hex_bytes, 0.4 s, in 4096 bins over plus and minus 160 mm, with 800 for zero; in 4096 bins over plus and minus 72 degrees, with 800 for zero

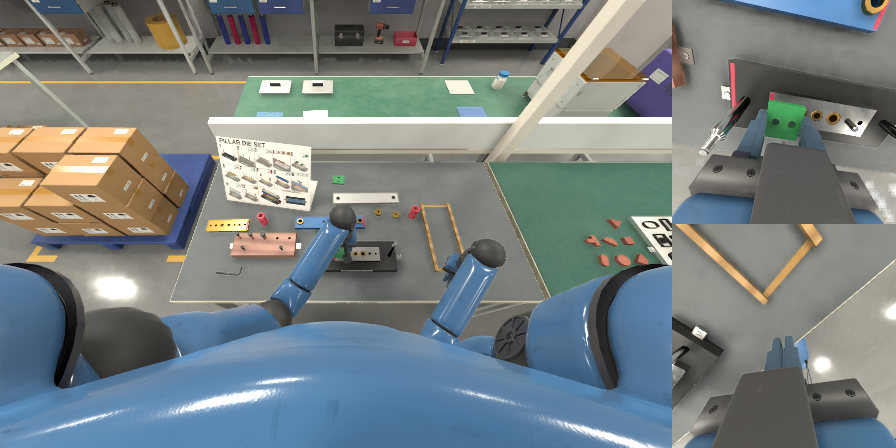R 382 750 220, 0 100 1, 82 0 -58, 5. L 19 763 332, 0 100 1, 100 0 -1, 47. Base. Head 0 60. Camera 848, 0 87 50, 100 0 0

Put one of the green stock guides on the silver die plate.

800800800800800800EBC7FF80586D8008008009BE800800800800800
